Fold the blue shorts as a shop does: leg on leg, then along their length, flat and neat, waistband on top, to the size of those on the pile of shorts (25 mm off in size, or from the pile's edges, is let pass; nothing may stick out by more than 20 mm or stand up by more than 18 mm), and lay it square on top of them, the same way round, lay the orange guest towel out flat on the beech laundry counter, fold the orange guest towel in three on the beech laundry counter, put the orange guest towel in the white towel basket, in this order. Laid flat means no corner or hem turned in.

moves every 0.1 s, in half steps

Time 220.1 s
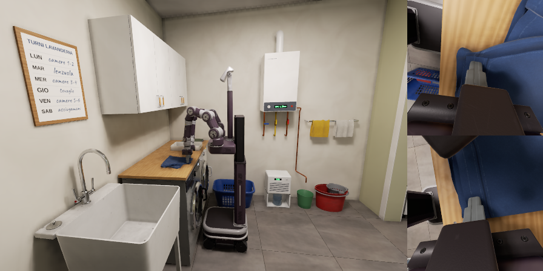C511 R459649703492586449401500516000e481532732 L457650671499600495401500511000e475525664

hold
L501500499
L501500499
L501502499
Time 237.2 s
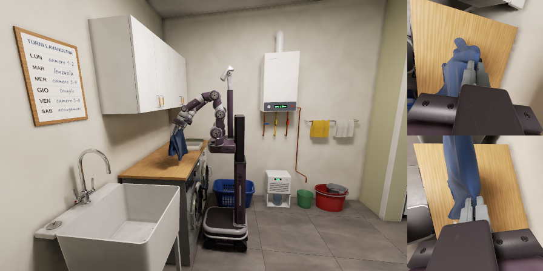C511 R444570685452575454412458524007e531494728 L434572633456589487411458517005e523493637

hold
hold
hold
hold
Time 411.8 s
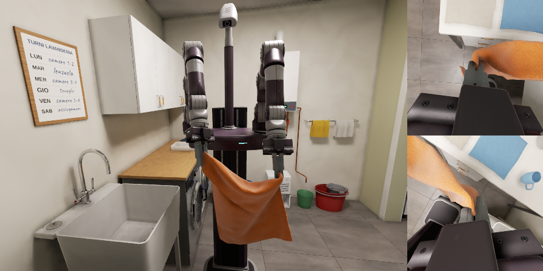C511 R495557401504591459417479448007e488448466 L559569393491588453403503524003e571455451

R513466504502480510500 L497524503496500502500
R514468505503480508500 L494524500493500502500
R512470505503480508500 L491522498492500500500
R512472505503480508500 L487522496490500502500
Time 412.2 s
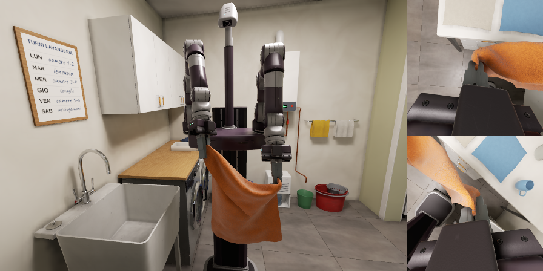C511 R497550402503592461428475436007e489446470 L557574392490586449403503524003e569459446

R509472505503480508500 L484524497490502502500
R507474507502480510500 L482524500490504505500
R505472507501478511500 L479524500489506503500
R505472507502478513500 L476524500489506503500
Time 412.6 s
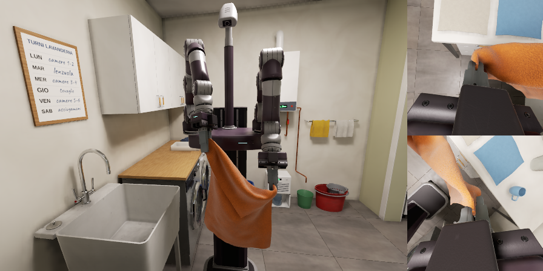C511 R498545402502593463440471425007e489444474 L553579392486582444404503527003e566464441

R502474504502478513500 L473524500488506505500
R500476503501478514500 L472522502486506506500
R499476501499478516500 L468522503485508505500
R496476502499478516500 L466520508485510505500
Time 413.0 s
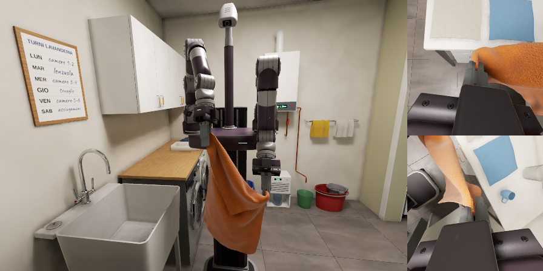C511 R498540402498593463456466417007e489443477 L547584391481575437405503532003e562471437

R493476499499478516500 L465520509485510508500
R493478496498478514500 L462518512484512509500
R494480495497478516500 L460518515484512509500
R493480493497478519500 L460516518482512511500
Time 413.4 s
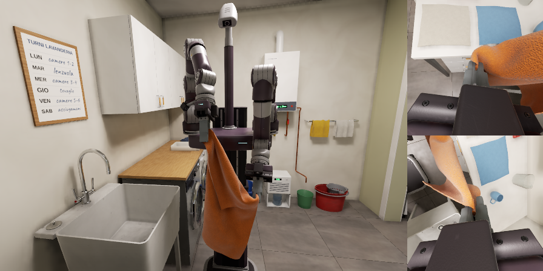C511 R497536401495592462472462412007e489442479 L540588393473568432407501538003e557480435

R493484493498482514500 L467510516485512511500
R497490497499490507500 L482504511
hold
hold
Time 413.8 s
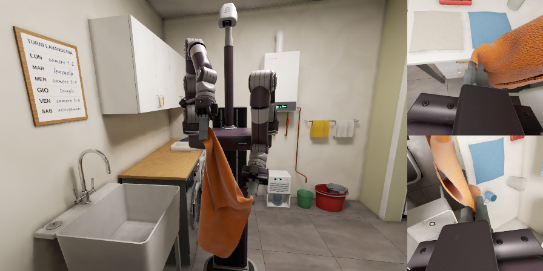C511 R496534400492591460482460410007e489442479 L536590395466562429410500543003e555485434

hold
hold
hold
R499500504 L497498503
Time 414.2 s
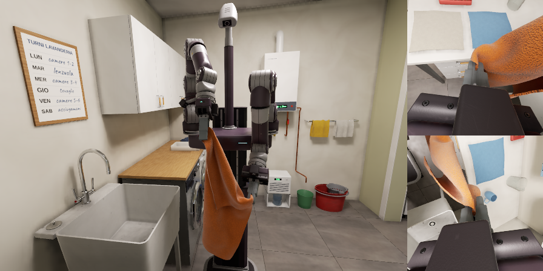C511 R496534400492591460482460410007e489442479 L536590395466562429409500543003e555485434

hold
R499498504
hold
hold
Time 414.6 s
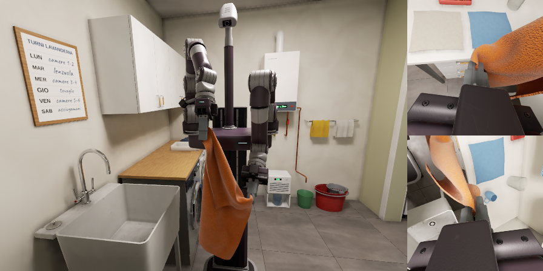C511 R496535400492591460482460410007e489442479 L536590395466562429409500543003e555485434

hold
hold
hold
hold
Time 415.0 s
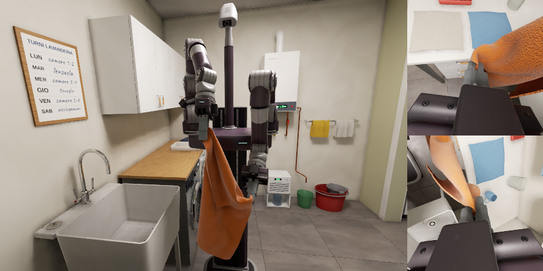C511 R496535400492591460482460410007e489442479 L536590395466562429409500543003e555485434

hold
hold
hold
hold
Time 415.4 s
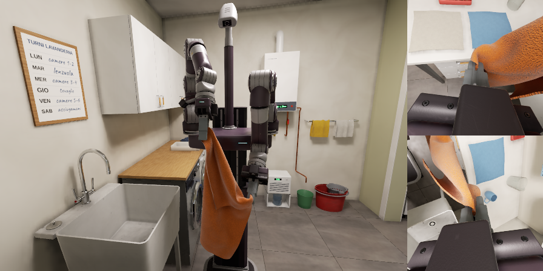C511 R496535400492591460482460410007e489442479 L536590395466562429409500543003e555485434

hold
hold
hold
hold
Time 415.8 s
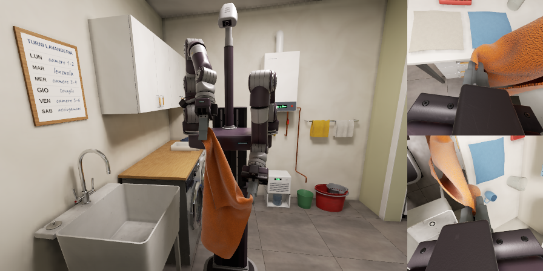C511 R496535400492591460482460410007e489442479 L536590395466562429409500543003e555485434

hold
hold
hold
hold
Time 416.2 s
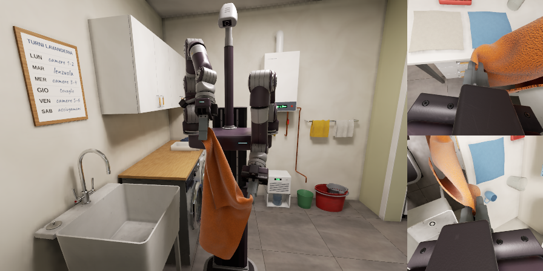C511 R496535400492591460482460410007e489442479 L536590395466562429409500543003e555485434

hold
hold
hold
hold
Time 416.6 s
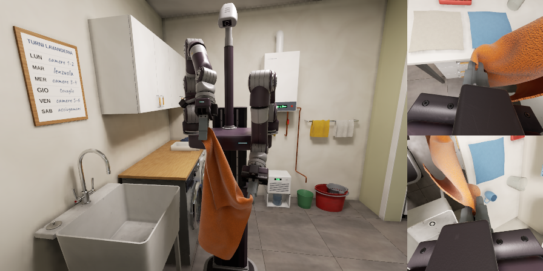C511 R496535400492591460482460410007e489442479 L536590395466562429409500543003e555485434

hold
hold
hold
hold
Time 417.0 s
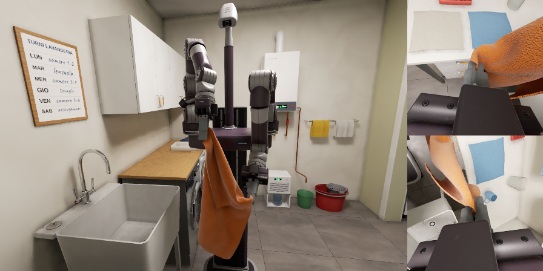C511 R496535400492591460482460410007e489442479 L536590395466562429409500543003e555485434

hold
L500498503500502500510
L500498503500500500507
L502496504500500500509
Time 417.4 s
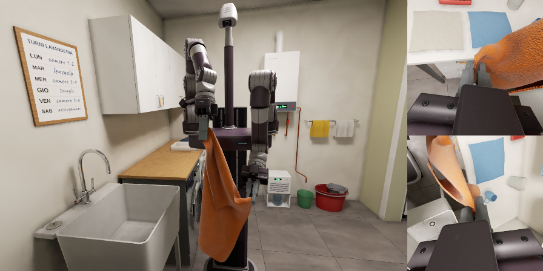C511 R496535400492591460482460410007e489442479 L536590395466562429410500543009e555485434

hold
L500496506500500500518
L502496507
L505496507497500500504
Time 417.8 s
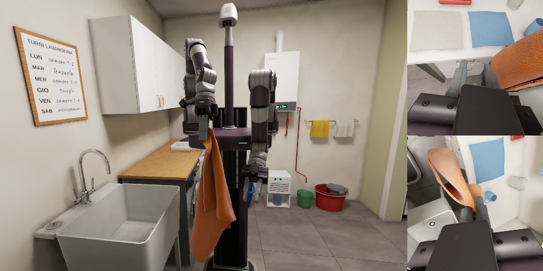C511 R496535400492591460482460410007e489442479 L536589396466562429410500543033e555484435

L512500505496504502500
L520504505492508503504
L533510505492510503500
L543514506490510505504
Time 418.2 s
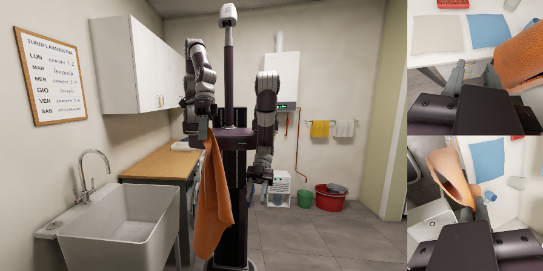C511 R496535400492591460482460410007e489442479 L541590396461557428412500548041e560488432

L547518504490510505500
L546520506490510505503
L537520509490510505500
L526520510492510506500
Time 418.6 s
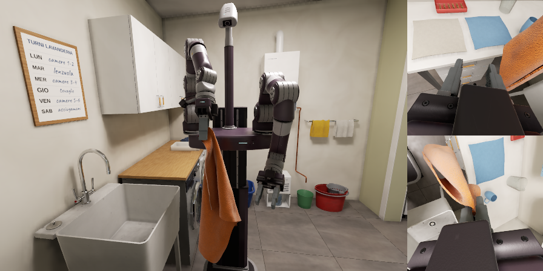C511 R496535400492591460482460410007e489442479 L549595397454551427416500554044e575497427

L513522509492512506500
L506526511492514506500
L502528510491516508500
L502530510492516509503
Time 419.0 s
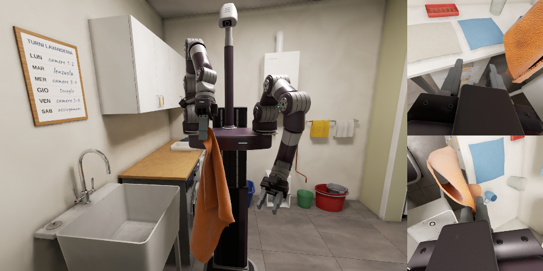C511 R496535400492591460482460410007e489442479 L550601399444544430422499562044e584507426

L502532510492516509500
L503534511492516509500
L503536511491518508500
L502536510491518508500
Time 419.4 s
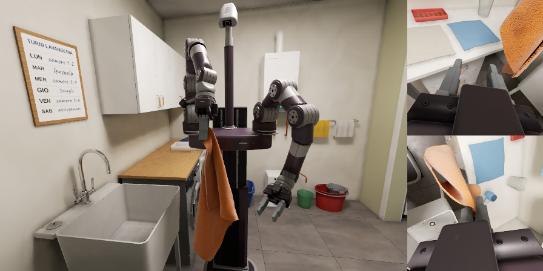C511 R496535400492591460482460410007e489442479 L551608400433535435430499572047e593519426

L501534511492516509500
L502532510493516507500
L502530510492516506500
L500528508491516508503
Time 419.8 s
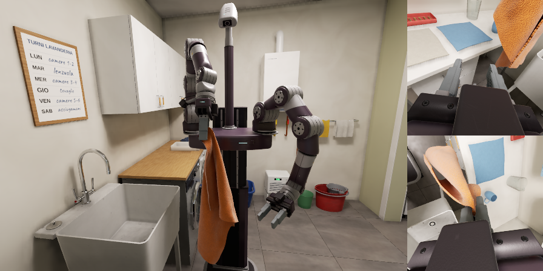C511 R496535400492591460482460410007e489442479 L551615402423527442439499579047e599530427

L500524508492516509500
L502518507493514507500
L500508506495508503500
hold
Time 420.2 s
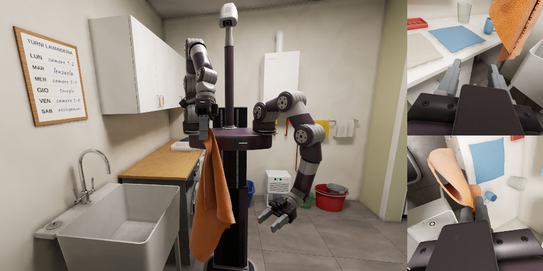C511 R496535400492591460482460410007e489442479 L551618402418520447446501584050e602538428

L499498501
hold
hold
hold
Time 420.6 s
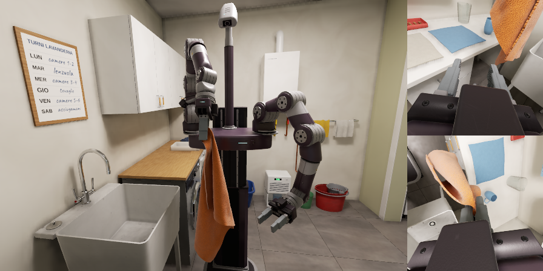C511 R496535400492591460482460410007e489442479 L551618402418520447446501584050e602538428

hold
hold
hold
hold
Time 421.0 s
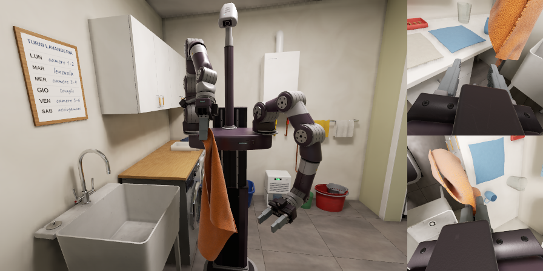C511 R496535400492591460482460410007e489442479 L551618402418520447446501584050e602538428

hold
hold
hold
hold
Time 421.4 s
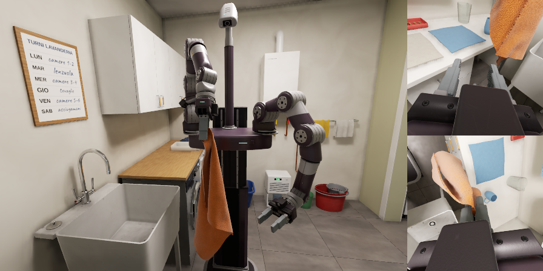C511 R496535400492591460482460410007e489442479 L551618402418520447446501584050e602538428

hold
hold
hold
hold
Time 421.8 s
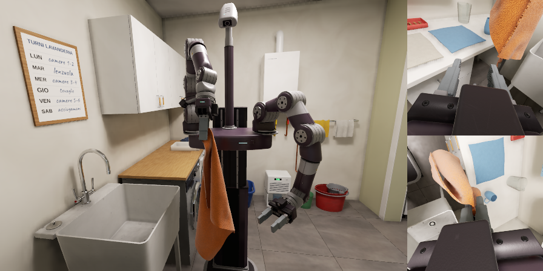C511 R496535400492591460482460410007e489442479 L551618402418520447446501584050e602538428

hold
hold
hold
hold
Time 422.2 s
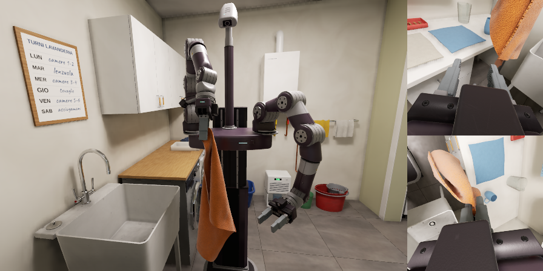C511 R496535400492591460482460410007e489442479 L551618402418520447446501584050e602538428

hold
hold
hold
hold
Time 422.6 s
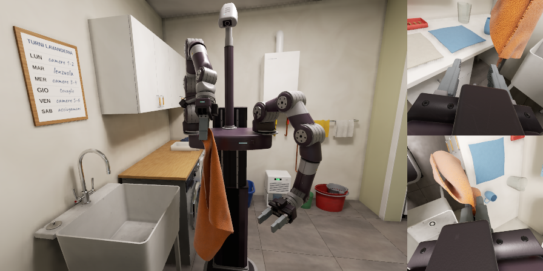C511 R496535400492591460482460410007e489442479 L551618402418520447446501584050e602538428

hold
hold
hold
hold
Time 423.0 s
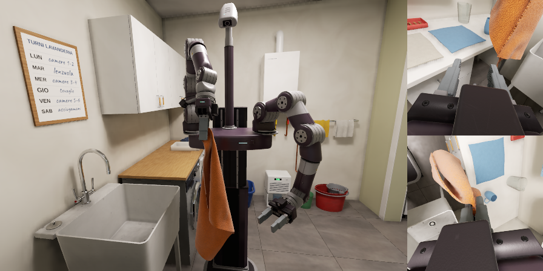C511 R496535400492591460482460410007e489442479 L551618402418520447446501584050e602538428

hold
hold
hold
hold
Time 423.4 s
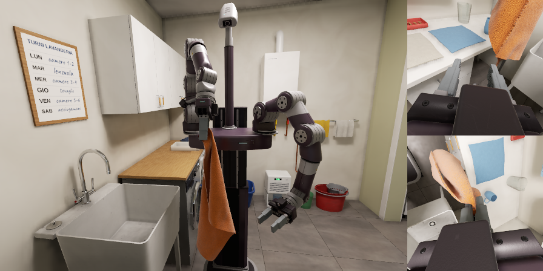C511 R496535400492591460482460410007e489442479 L551618402418520447446501584050e602538428

hold
hold
hold
hold
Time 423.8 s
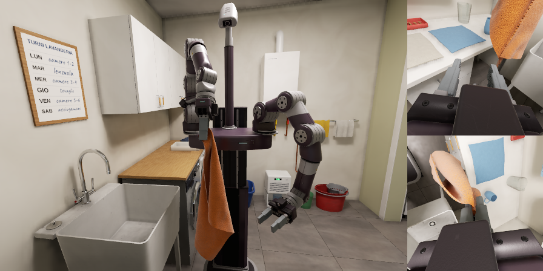C511 R496535400492591460482460410007e489442479 L551618402418520447446501584050e602538428

hold
hold
hold
hold
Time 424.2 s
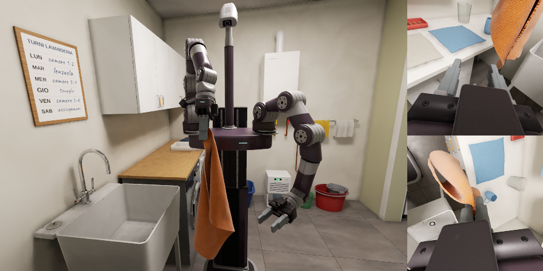C511 R496535400492591460482460410007e489442479 L551618402418520447446501584050e602538428

hold
hold
hold
hold
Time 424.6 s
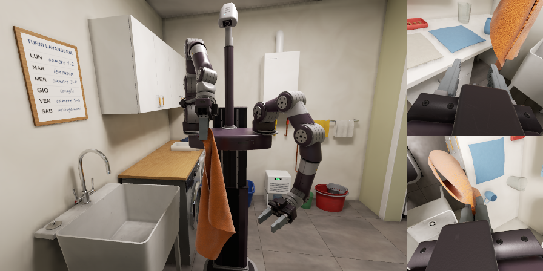C511 R496535400492591460482460410007e489442479 L551618402418520447446501584050e602538428

hold
hold
hold
hold
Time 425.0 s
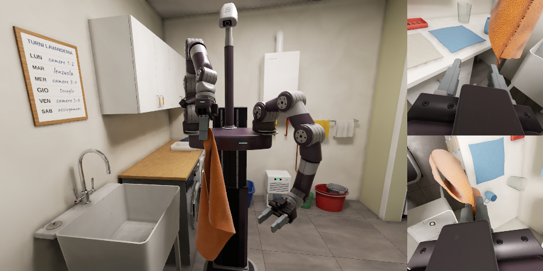C511 R496535400492591460482460410007e489442479 L551618402418520447446501584050e602538428

hold
hold
hold
hold
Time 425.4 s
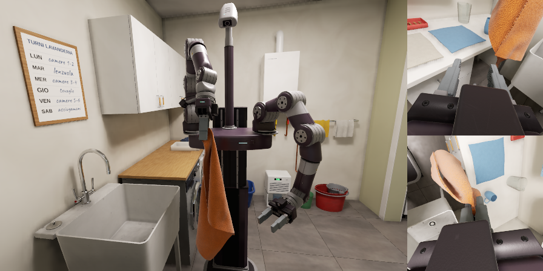C511 R496535400492591460482460410007e489442479 L551618402418520447446501584050e602538428

hold
hold
hold
hold
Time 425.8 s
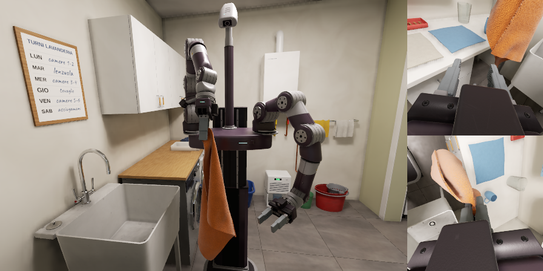C511 R496535400492591460482460410007e489442479 L551618402418520447446501584050e602538428

hold
hold
hold
hold
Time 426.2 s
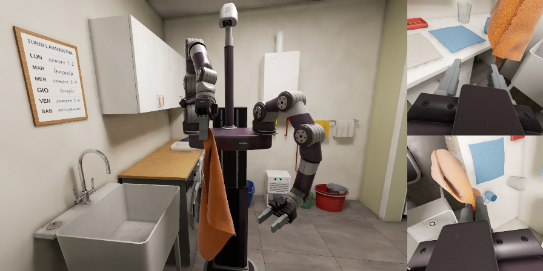C511 R496535400492591460482460410007e489442479 L551618402418520447446501584050e602538428

hold
hold
hold
hold
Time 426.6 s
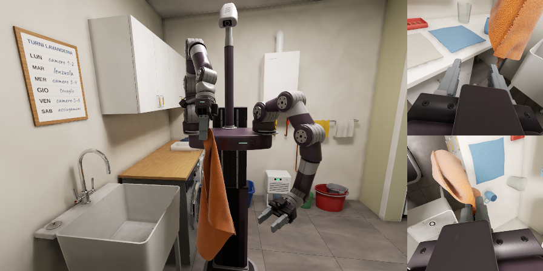C511 R496535400492591460482460410007e489442479 L551618402418520447446501584050e602538428

hold
hold
hold
hold
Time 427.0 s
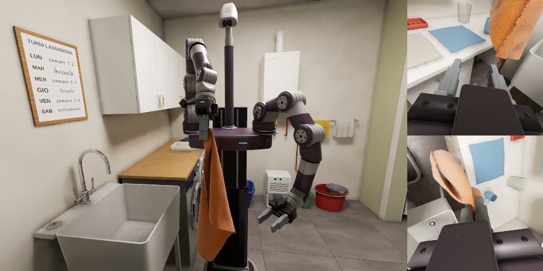C511 R496535400492591460482460410007e489442479 L551618402418520447446501584050e602538428

hold
hold
hold
hold
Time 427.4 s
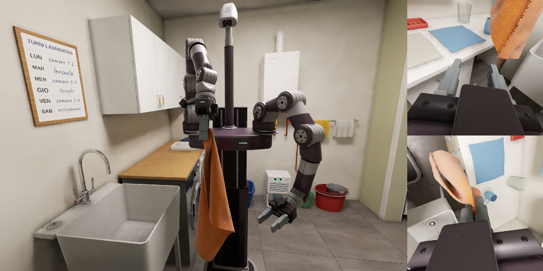C511 R496535400492591460482460410007e489442479 L551618402418520447446501584050e602538428

hold
hold
hold
hold
hold
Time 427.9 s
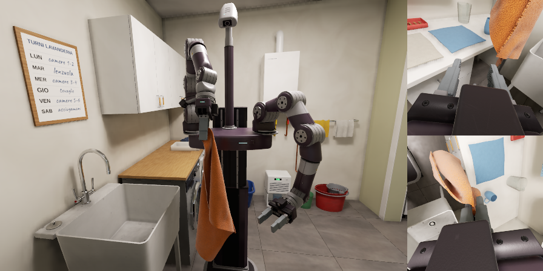C511 R496535400492591460482460410007e489442479 L551618402418520447446501584050e602538428

hold
hold
hold
hold
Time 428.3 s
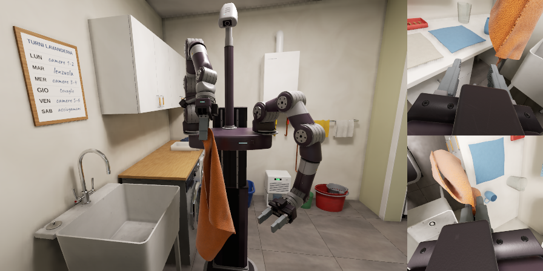C511 R496535400492591460482460410007e489442479 L551618402418520447446501584050e602538428

hold
hold
hold
R497498500500492500500 L497498503500506503497
R497496497499486501500 L495498506500512503500
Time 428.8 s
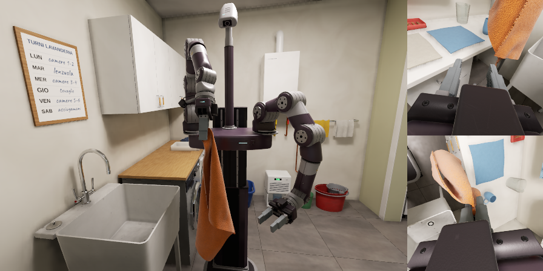C511 R496534400493591460485460410007e489442479 L551618402416519449448500585047e602539428

R498496496499484499500 L493500507499514504500
R498496496499482499500 L493500507499512504500
R497496495500482500500 L493500507499512504500
R497496495500482500500 L492500509499514504500
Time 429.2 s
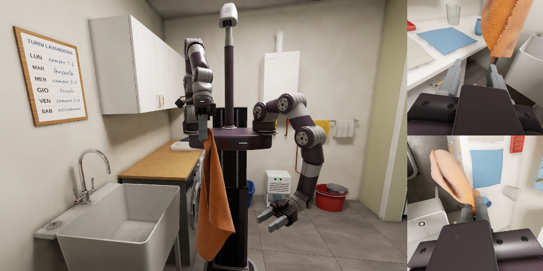C511 R496534398498591459497459409007e488442479 L550619404411516457456499590047e603540428

R497496495500482500500 L492500509499514504497
R497494495500482500500 L491500508499512504500
R497494492500482500500 L489500509499512504500
R497496492499482499500 L491500510499514504500
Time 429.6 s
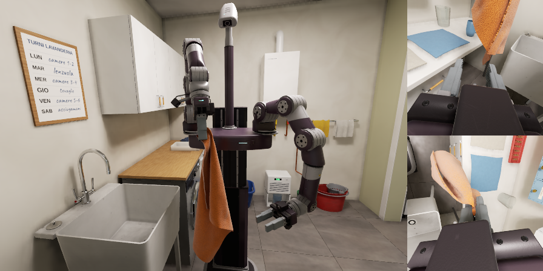C511 R496533396504591460509459409007e487442478 L548619405407513466465499594044e602543427

R497496492497482500500 L491500510499514504500
R495496493499482501500 L491500510499512504497
R495496493500482500500 L491500510499512504500
R497494492500482500500 L491498510499512504500
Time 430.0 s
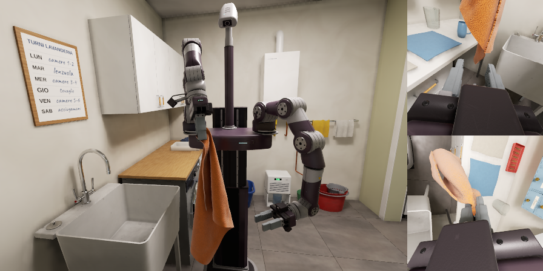C511 R495533394509591460521459411007e486443476 L546619407404510474474498597041e601545427

R497494492500482500500 L489498509497512503500
R498496493500482500500 L489500509499514504500
R498496493499482499500 L492500509497514506500
R497496495499482499500 L492500509497512506497
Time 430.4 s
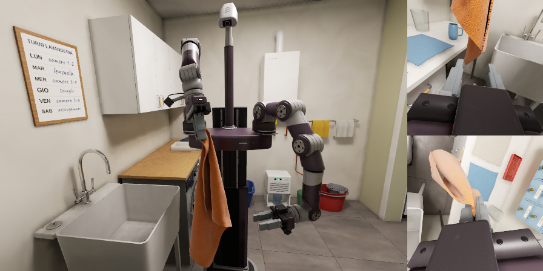C511 R495533392514591462532459415007e485443474 L545620408402506484483499599041e600548426

R497496495500482500500 L492500509499512504500
R497496495500482500500 L492500509499512504497
R497496495500482500500 L493500507499514504500
R497496495500484500500 L493500507499514504500
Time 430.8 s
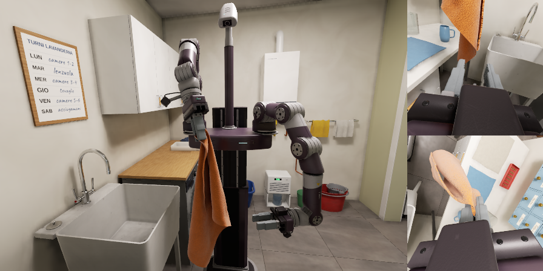C511 R494532390519591464543459420007e484444472 L543620409400502493493499600037e598551426

R498496496500482500500 L495498506499512504500
R499498499499484499500 L495498506499510504500
R499498501499490499500 L496498504499508501500
R499498504500496500500
